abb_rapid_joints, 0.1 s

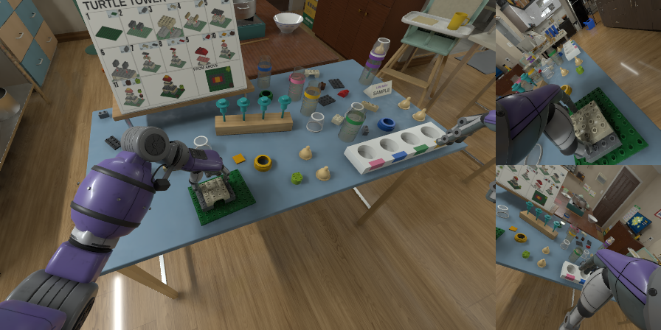R joints 18 56 34 132 65 -94 15, 387 -370 1022, 0 0 -100, 100 8 0, 96, tips 15 -12 123, 21 106 124, 4 106 125, -13 107 122. L joints 45 19 -18 97 50 -81 -41, 487 97 806, 0 0 -100, -43 90 -1, 39, tips 15 -10 124, 15 -82 125, 6 -45 63, -10 -43 56. Torso joints 438. Base. Head 0 52. Camera 159 0 1314, 61 0 -79, 0 -100 0
T_ROB_R: MoveAbsJ [18.4,55.6,34.0,131.7,65.0,-94.4,14.6], vmax, fine, tool0;
T_ROB_R: g_MoveTo 96.0;
T_ROB_R: Set_thumb [15.1,-12.1,123.0];
T_ROB_R: Set_index [21.1,105.7,124.2];
T_ROB_R: Set_middle [4.0,106.4,125.3];
T_ROB_R: Set_ring [-12.5,106.8,121.6];
T_ROB_L: MoveAbsJ [44.9,19.4,-18.4,97.2,50.3,-81.2,-41.3], vmax, fine, tool0;
T_ROB_L: g_MoveTo 39.0;
T_ROB_L: Set_thumb [15.1,-9.5,124.4];
T_ROB_L: Set_index [14.9,-82.4,125.0];
T_ROB_L: Set_middle [6.2,-44.7,62.9];
T_ROB_L: Set_ring [-10.1,-43.0,55.7];
Set_torso [437.7];
Set_base [0.0,0.0,0.0];
Set_head [0.0,52.1];

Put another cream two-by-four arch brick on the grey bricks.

T_ROB_R: Set_thumb [14.9,-12.0,123.1];
T_ROB_R: Set_index [21.1,105.6,124.3];
T_ROB_R: Set_middle [3.9,106.3,125.3];
T_ROB_R: Set_ring [-12.6,106.7,121.6];
T_ROB_L: MoveAbsJ [44.9,19.4,-18.5,97.2,50.2,-81.3,-41.2], vmax, fine, tool0;
T_ROB_L: g_MoveTo 25.7;
T_ROB_L: Set_index [14.9,-83.0,125.5];
T_ROB_L: Set_middle [6.2,-44.8,62.9];
T_ROB_L: Set_ring [-10.1,-43.1,55.6];
Set_head [-0.1,51.9];
